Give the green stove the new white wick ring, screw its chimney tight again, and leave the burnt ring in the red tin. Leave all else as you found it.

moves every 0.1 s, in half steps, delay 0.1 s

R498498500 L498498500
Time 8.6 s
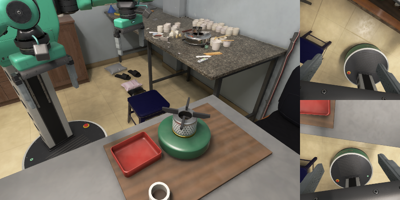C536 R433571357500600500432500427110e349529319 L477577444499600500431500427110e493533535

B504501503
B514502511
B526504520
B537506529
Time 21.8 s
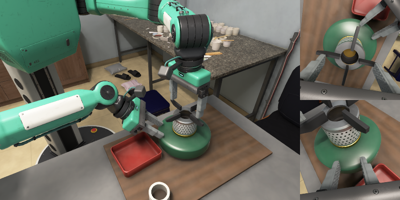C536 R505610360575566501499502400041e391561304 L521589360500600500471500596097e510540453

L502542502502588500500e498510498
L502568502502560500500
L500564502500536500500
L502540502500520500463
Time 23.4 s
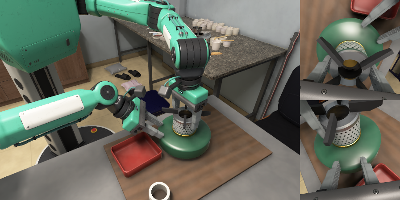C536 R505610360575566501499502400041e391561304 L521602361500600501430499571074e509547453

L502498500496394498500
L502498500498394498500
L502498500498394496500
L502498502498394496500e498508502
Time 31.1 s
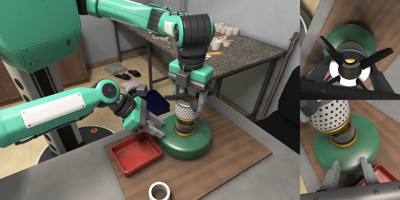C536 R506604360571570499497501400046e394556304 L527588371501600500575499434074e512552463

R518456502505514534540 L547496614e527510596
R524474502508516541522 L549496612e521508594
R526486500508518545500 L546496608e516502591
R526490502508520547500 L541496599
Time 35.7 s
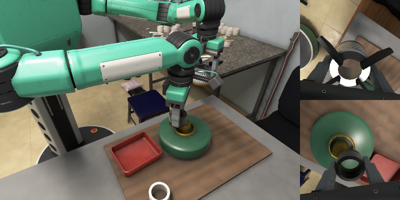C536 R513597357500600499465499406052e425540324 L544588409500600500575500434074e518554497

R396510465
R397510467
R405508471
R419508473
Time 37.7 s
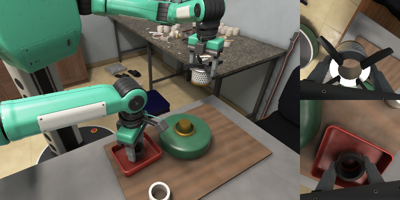C536 R484620347500600500465500406052e401551307 L544588409501600500575500434074e518554497

hold
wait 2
R496498500500500500516
hold
hold
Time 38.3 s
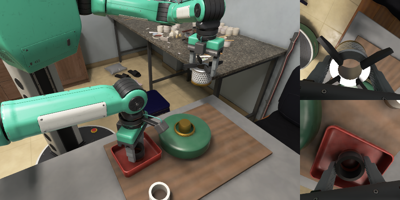C536 R484620347500600500465500406068e401551307 L544588409501600500575500434074e518554497

hold
R498496502
R498484502
R500466498
R503448490
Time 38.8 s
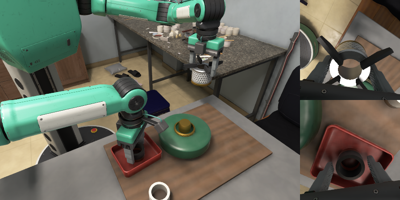C536 R484618347500600500465500406068e401550306 L544588409500600500575500434074e518554497

R508442477500500500522
R521458448
R533480421
R539492406
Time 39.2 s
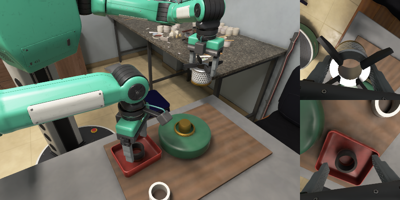C536 R488608339500600500465500406090e401545306 L544588409501600500575499434074e518554497

R539492406500500498500
R534494416
R530494429
R521496448
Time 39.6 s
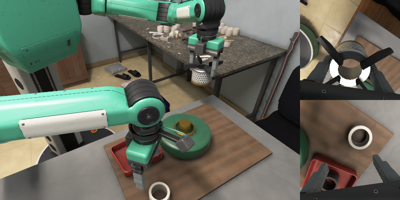C536 R497607318500600500465500406090e404544307 L544588409501600500575500434074e518554497

R513496467
R504498484
hold
hold
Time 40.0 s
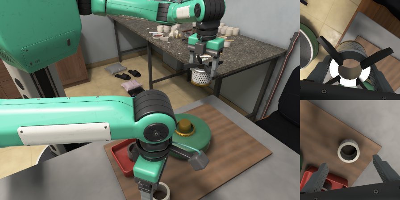C536 R499607313500600500465500406090e405544308 L544588409501600500575500434074e518554497

R498498502
hold
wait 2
R498496502
hold
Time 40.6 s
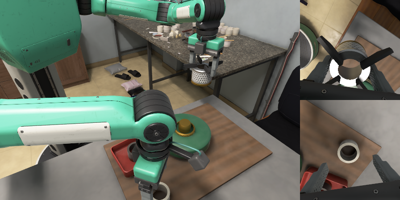C536 R499607313500600500465500406090e405544308 L544588409501600500575500434074e518554497

R498498502
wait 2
R502514500500500500486
R504532500
R506546499
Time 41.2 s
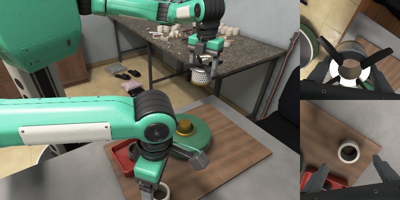C536 R500609313500600500465500406076e407546309 L544588409501600500575500434074e518554497

R506548499
R504544500
R500532502
R498516500
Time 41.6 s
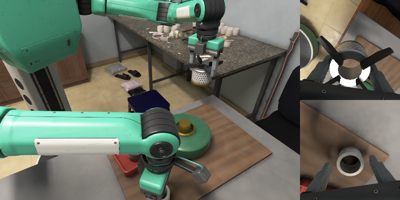C536 R501619313500600500465500406076e408550311 L544588409501600500575500434074e518554497

hold
hold
R496498500500500500473
hold
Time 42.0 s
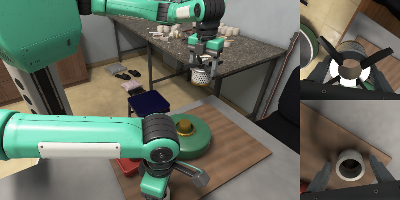C536 R501621313500600500465500406075e408551311 L544588409501600500575500434074e518554497

hold
hold
hold
hold
R498480502
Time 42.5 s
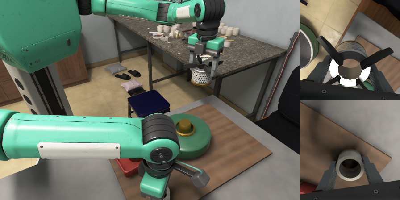C536 R501621313500600500465500406050e408551311 L544588409501600500575500434074e518554497

R498460502
R498434500
R500418504
R508408521
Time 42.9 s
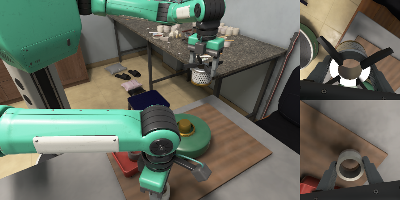C536 R501611313500600500465500406050e408545310 L544588409500600500575500434074e518554497

R518414543
R528440568
R538470589
R543490598
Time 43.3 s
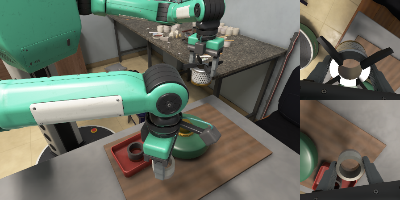C536 R507596326500600500465500406050e414539314 L544588409501600500575500434074e518554497

R543498598
R543502598
R541502597
R539500591
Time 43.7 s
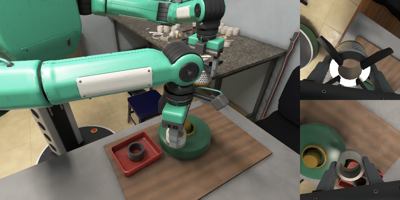C536 R516596345500600500465500406050e426540325 L544588409501600500575500434074e518554497

R533500579
R523500558
R513500537
R506498518
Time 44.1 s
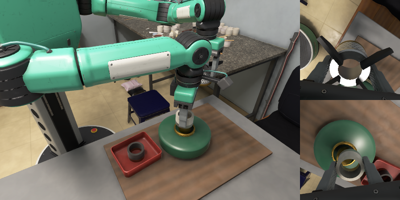C536 R523597361500600500465500406050e433540334 L544588410500600500575500434074e518554497

hold
hold
hold
hold
hold
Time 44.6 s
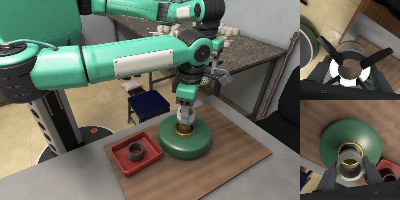C536 R524597361500600500465500406050e434540335 L544588409500600500575500434074e518554497

R496498496
R494498497
hold
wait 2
R498504502
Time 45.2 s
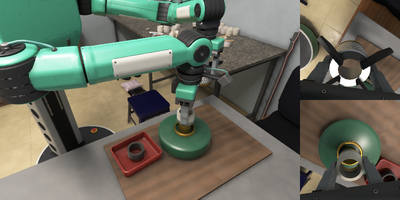C536 R524597361500600500465500406050e433540335 L544588409500600500575500434074e518554497

R496512502
R496514502
R496514500
R496516500
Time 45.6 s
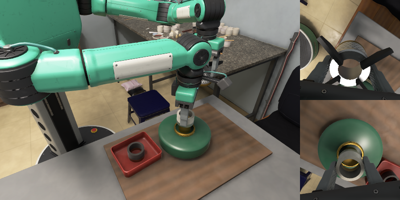C536 R524600361500600500465500406050e434541335 L544588409500600500575500434074e518554497

R496518498
R496522500
R496526500
R496522500
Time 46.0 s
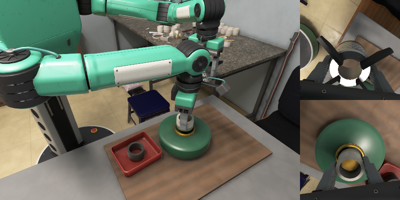C536 R523605361500600500465500406051e433544335 L544588409500600500575500434074e518554497

R498516500
R498506500
R496500500
hold
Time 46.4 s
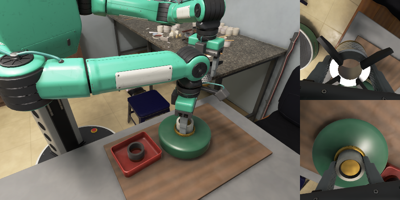C536 R523607361500600500465500406052e434545336 L544588409500600500575500434074e518554497

R496498500500500500497
R496498500500500500526
hold
hold
R498498498
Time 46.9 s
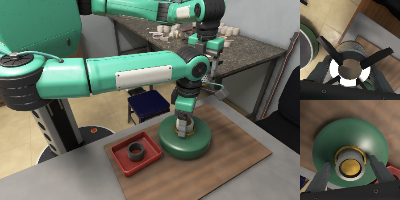C536 R523607361500600499465500406078e434545336 L544588409500600500575500434074e518554497

R498496498
R496484500
R496468500500500498500
R492456499499498494500
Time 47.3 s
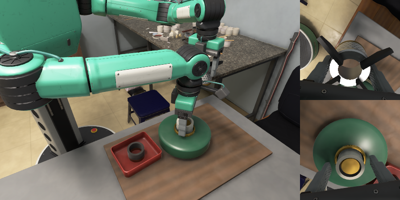C536 R523604361500600499465500406078e433544335 L544588409500600500575500434074e518554497

R488452499499496486500
R478470498495490470500
R468492497492482457500
R460506498489478449500
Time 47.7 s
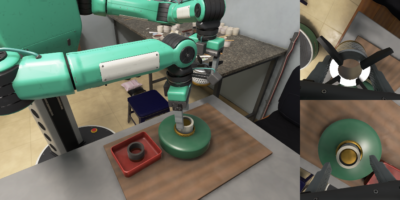C536 R520598361521598496472502404078e423541323 L544588409500600500575500434074e518554497

R460508500491478447462
R458508502491478447500
R458508502491478449500
R462512504492480453500
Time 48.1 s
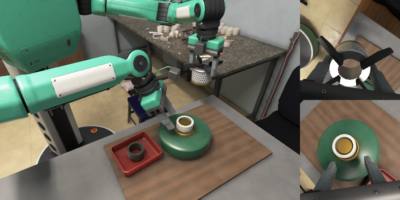C536 R510601361561579496491502400040e405547308 L544588409500600500575500434074e518554497

R470518503492482459500
R486528503496488474500
R500534500497496488500
R506534501
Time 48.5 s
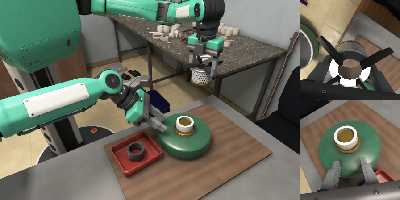C536 R508607361573568499498500400040e395555305 L544588409501600500575500434074e518554497

R502532502 L498498498
R498526500 L491496489500502500500
R498530498500500502500 L485498473500506500500
R498532496 L478502454500510500500
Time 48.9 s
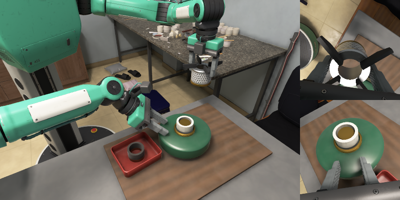C536 R509608362575566499499500400040e395558305 L542588406500600500573499432074e518554495

L472504436500514500500
R496534496 L467504423500518500500e496494430
L462502413500520500500e493488420
L459502409500520500500
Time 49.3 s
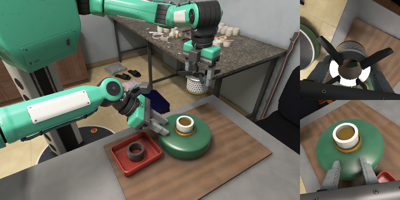C536 R509608362576565499499500400040e395558305 L534589389500600500563500423074e517553481

L457504408500520500500
L459504409500520500500
L460502413500520500500
L465502421500518500500
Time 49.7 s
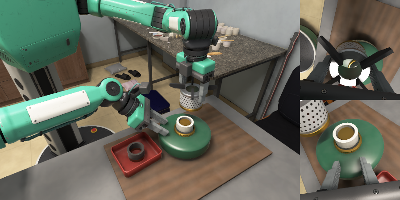C536 R509608362576565499499500400040e395559305 L525590370500600500551500414074e512552463

L470502435500516498500
L480500454500512498500
L487498471498508500500
L495498486
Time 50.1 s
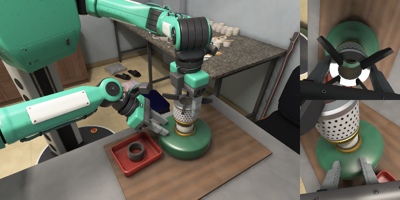C536 R509608362576565499499500400040e395559305 L521591361500600500544500410074e508551452

L498500496
hold
hold
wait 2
L504498502
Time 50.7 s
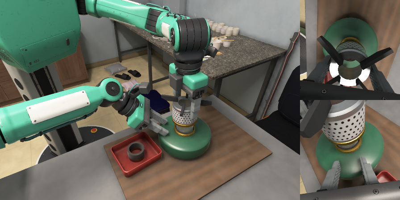C536 R509608362576565499499500400040e395559305 L521591360500600500544500410074e508551452

hold
hold
hold
L502512500e500498496
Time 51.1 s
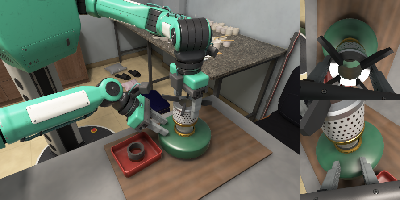C536 R509608362576565499499500400040e395559305 L521591361500600500544500410074e508551452

L502528500
L502538500
L502540500
L500532500
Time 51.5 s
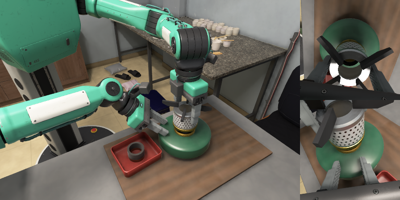C536 R509608362576565499499500400040e395558305 L521598360500600500544500410074e507554452

L500522502
L502514502
L502514500500502500500
L500514498502508500500
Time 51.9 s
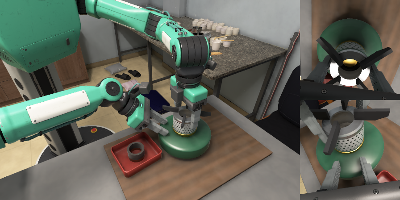C536 R508608362576565499499500400040e395558305 L522601361500600500544500410074e507555452

L498514498502518498500
L498514498502538500500
L500514500502560500500
L500514500502582500500e502494502
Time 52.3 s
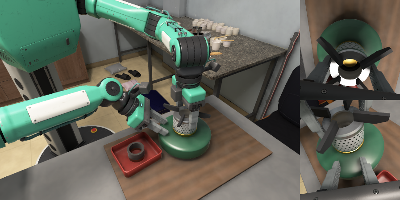C536 R509608362576565499499500400040e395559305 L522601361500600499512499401074e507555452

L498514500502596500500e504490498
L498514500504604500500e502490498
L498514500504606500500e500494498
L498514500504604500500e500494496
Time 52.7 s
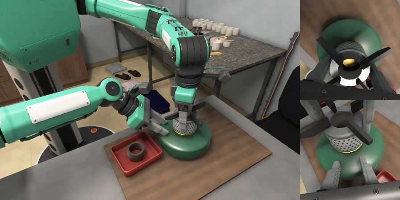C536 R509608362576565499499500400040e395559305 L522601360500600499449499414074e508552453

L498514500504604500500e500492496
L500514500504606500500
L500514500504606498500
L500514500504604498500
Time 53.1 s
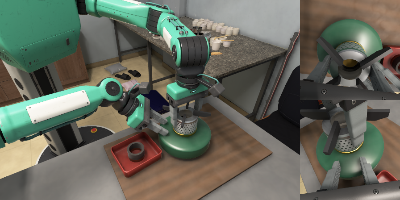C536 R508608362576565499499500400040e395559305 L521601360499600498403499474074e509550453

L500514500504606498500
L500514500504606498500e500488496
L500514500504604496500
L500514500504604496500
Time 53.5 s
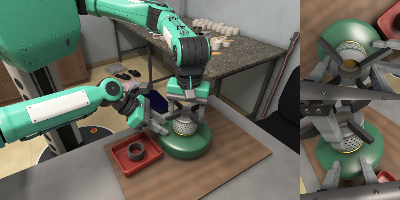C536 R509608362576565499499500400040e395559305 L521601360499600499413499549074e509548453

L500512500502606498500
L500512500502606498500
L500512500502606498500
L500512500502606500500e500494500
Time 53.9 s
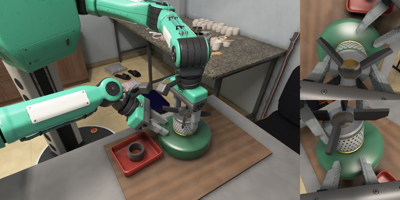C536 R509608362576565499499500400040e395559305 L521601360500600500471500596074e509547453

L500512500502604500500e500494500
L500512500502604500500e500496498
L500512500502606500500e500496496
L500512500502606500500
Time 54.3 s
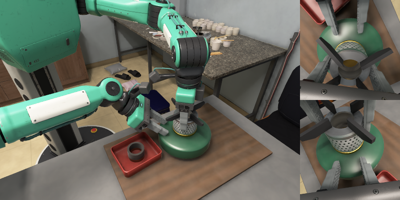C536 R509608362576565499499500400040e395559305 L521601361500600499546501589074e509545453

L500512500504602500500
L500512500504586498500
L500512500504564498500
L500512500504536498500
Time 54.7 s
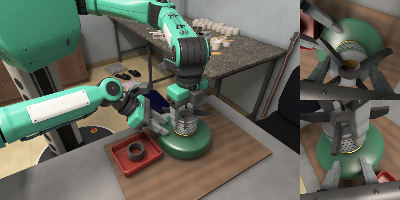C536 R509608362576565499499500400040e395559305 L521601361500600499589501545074e510545454

hold
hold
L502500500500500500500
hold
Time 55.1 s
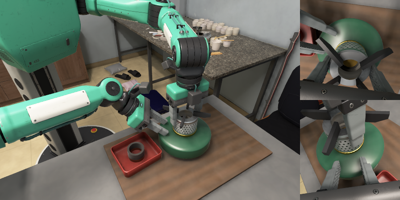C536 R509608362576565499499500400040e395559305 L521601361499600499591501540074e510545454

hold
hold
L500498500
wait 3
L500498500500500500523
L500500500
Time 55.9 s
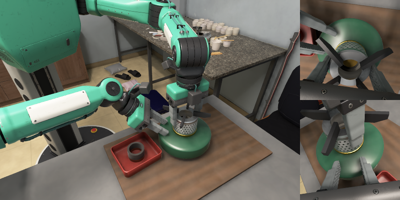C536 R509608362576565499499500400040e395559305 L521601361499600499591501540077e510545454

hold
hold
hold
L502486502502496498500
L502462500502492498500
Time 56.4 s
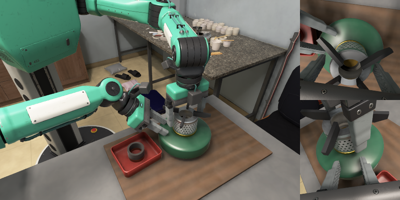C536 R509608362576565499499500400040e395559305 L521601361500600499591501541097e510544454

L500446498502476500500
L500444500500456500500
L500458500500432500500
L500478502498406500500e500492498
